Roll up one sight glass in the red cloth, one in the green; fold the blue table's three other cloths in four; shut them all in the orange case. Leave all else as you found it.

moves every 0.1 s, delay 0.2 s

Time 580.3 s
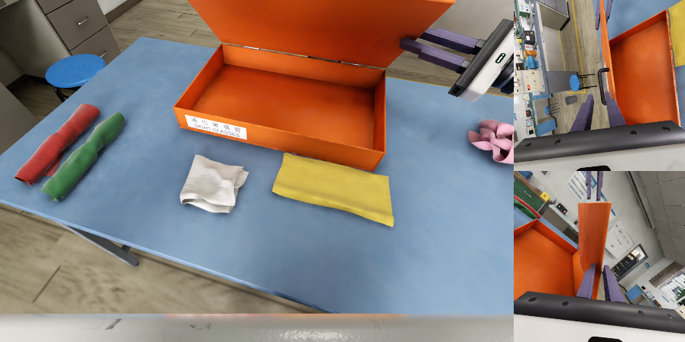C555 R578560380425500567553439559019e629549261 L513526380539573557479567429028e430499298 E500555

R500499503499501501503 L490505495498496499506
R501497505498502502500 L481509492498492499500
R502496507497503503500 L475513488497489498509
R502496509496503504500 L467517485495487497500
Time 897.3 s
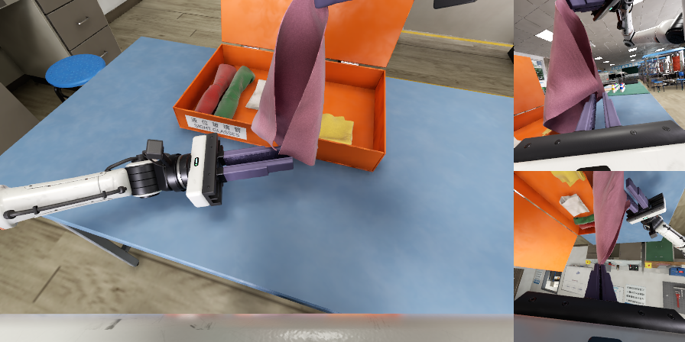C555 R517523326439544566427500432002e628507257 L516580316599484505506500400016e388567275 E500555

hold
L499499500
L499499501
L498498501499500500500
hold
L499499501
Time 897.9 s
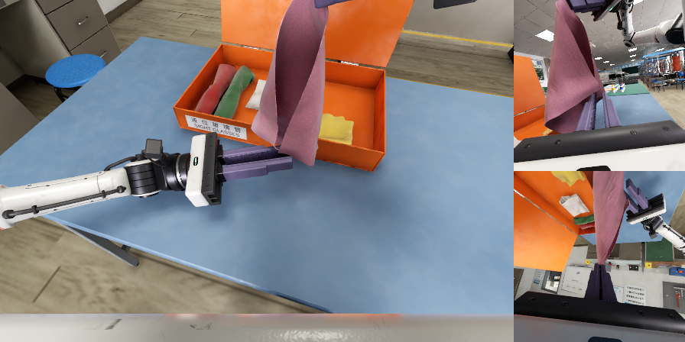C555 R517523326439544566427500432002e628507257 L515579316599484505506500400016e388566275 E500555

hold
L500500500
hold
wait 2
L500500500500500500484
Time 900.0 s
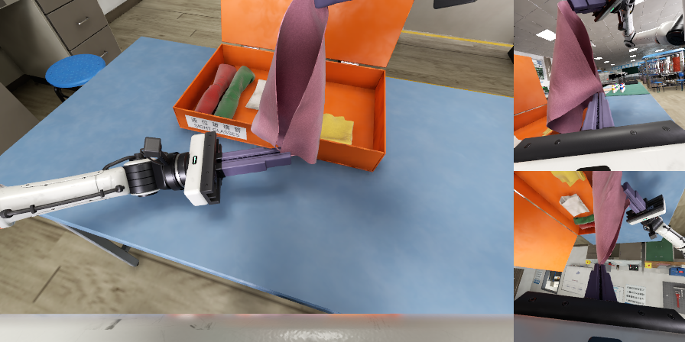C555 R517523326439544566427500432002e628507257 L515579316599484506506500400002e388566275 E500555

R499501503496509497500 L489498503500499505500
R499501504495512496500 L486497503500500506500
R498501505494514496500 L485498503500500507500
R498501505493514496500e475470512 L484497504499499507500
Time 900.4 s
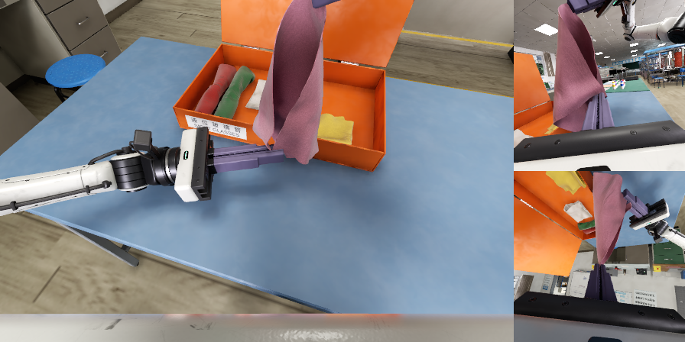C555 R517524328448549569420499440002e625503260 L511578317599490507507500400002e385562274 E500555

R499501505493514496500e474471510 L484497503499499508500
R499501505493514496500e473474510 L483497503500499508500
R499502504493514496500e472476510 L483497504500499507500
R498502504493514497500e471479509 L484496504499500507500
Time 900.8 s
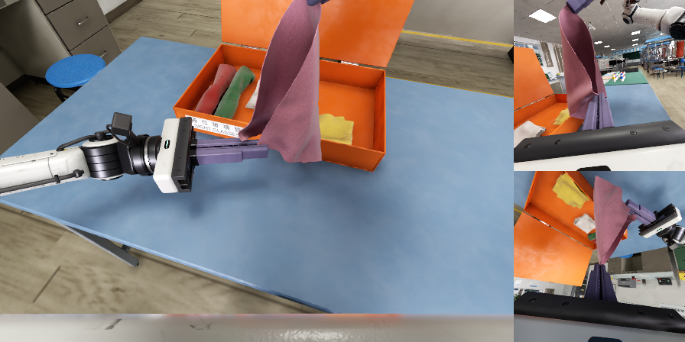C555 R516524330466559573409499459002e614491266 L504577318600502508508500400002e379553272 E500555

R498502504493514498500e472481508 L484496503499500508500
R498503503492514499500e472484508 L483497503499499509500
R497502503492513499500 L483497503499499509500
R496502503492513500500 L484496504499499509500
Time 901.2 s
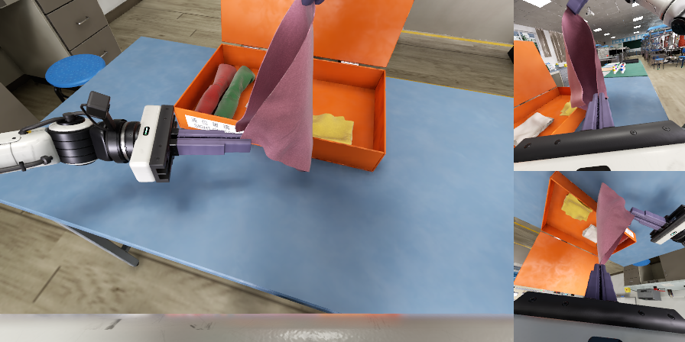C555 R515525332484569571402499479002e602481270 L497576320599513509509500400002e375544270 E500555

R496503503493514500500 L484496504500499509500
R496503503493514500500 L483496503499499508500
R496503503492514500500 L483496503499500508500e497479493
R496503503492513500500 L483496504499500509500
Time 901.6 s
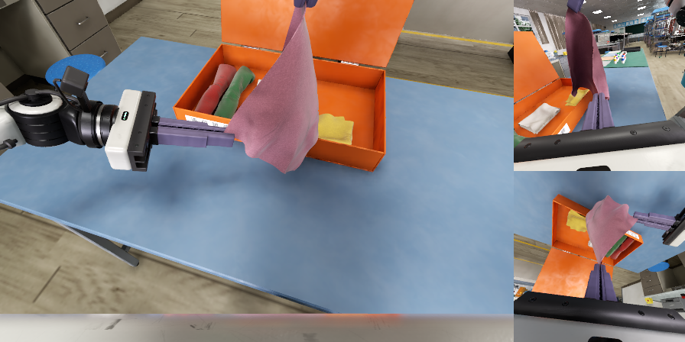C555 R514526333498577564400498500002e590476273 L489574322596527511511500401002e372534266 E500555

R496503503493513500500 L483496504499499509500
R495503502493514501500 L483496503499499509500
R495503501493514502500 L483495503499500509500
R495504502493514502500 L482495504499500509500
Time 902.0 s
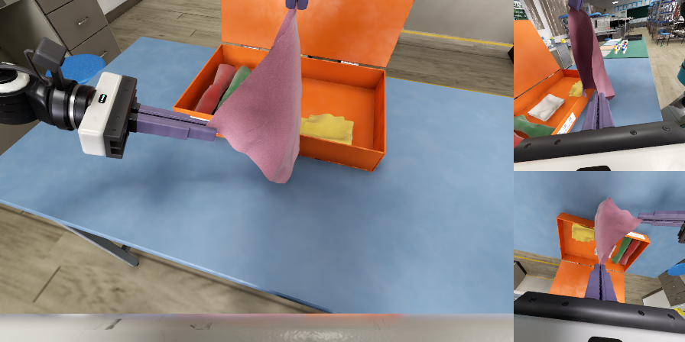C555 R512528334512585552403499523002e576474278 L481572323591540511512500401002e371524263 E500555

R495505502493514503500e480501505 L482494503499500509500
R494505501493514504500e482502505 L482493503499500510500
R494505501494513504500e484503506 L482493503499500510500
R495506501494513504500 L482493504499500510500e500493497
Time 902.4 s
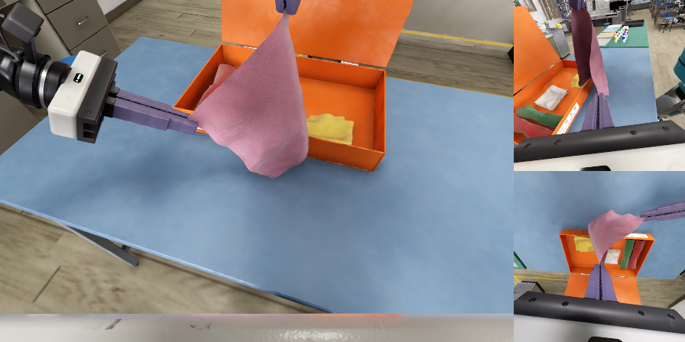C555 R509530335517590539410498543002e567475280 L473569325584553510512500401002e370519260 E500555

R494505501494514504500 L482493503499500509500e500494497
R493505501494514504500 L481493503499500509500
R493505501494514504500 L482492503499500509500
R494506501494514504500 L483492504498500510500
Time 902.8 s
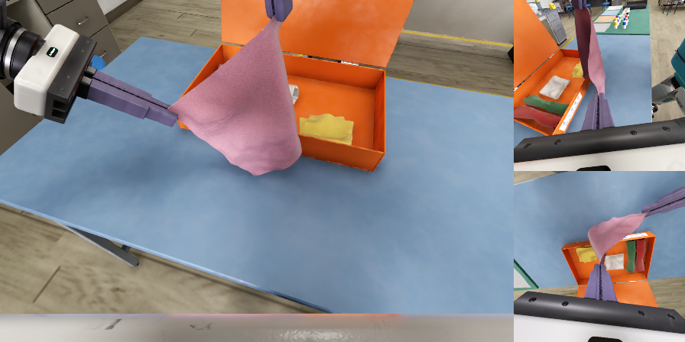C555 R507532335519595527421498561002e561477283 L465566326576564510512501401002e370515258 E500555

R494507501494514505500 L482492504498500510500
R493507502495514505500 L482492504499500510500
R492508502496514506500 L484491504499500510500e504493504
R492508501497514506500 L484490505499501511500
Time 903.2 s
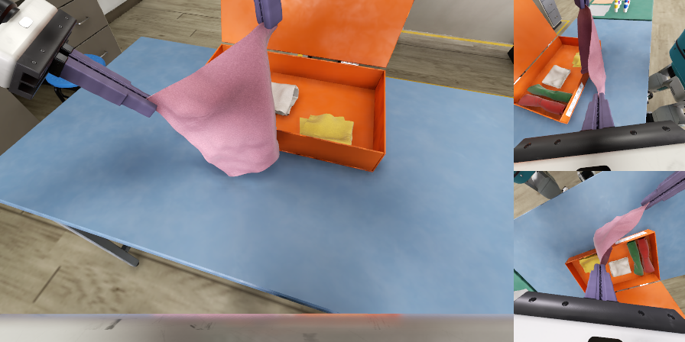C555 R504535335517597515434500575002e557480286 L458563328567574508512500401002e371512259 E500555

R493509502497514506500 L484491505499501511500
R493509502496514506500 L484490505499501511500
R492509502496514507500 L484490504499500511500
R492510502497514507500 L484490505499500511500
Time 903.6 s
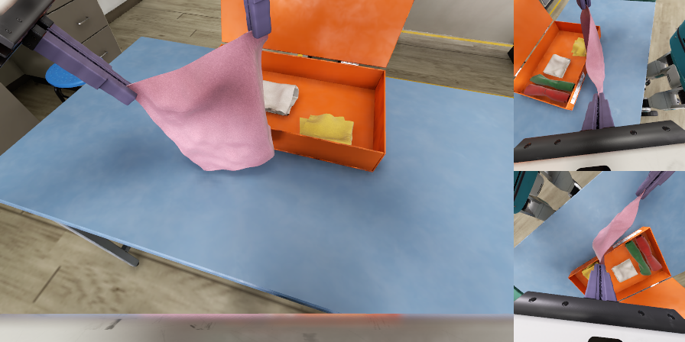C555 R501538336510599507451499587002e554483288 L450559330555584507511500401002e374507261 E500555

R492510503497514507500 L483490504498501512500
R491512503498514507500 L483490504498501513500
R490513503498514508500 L484491504499501513500
R491512502498512507500 L486491504499501512500
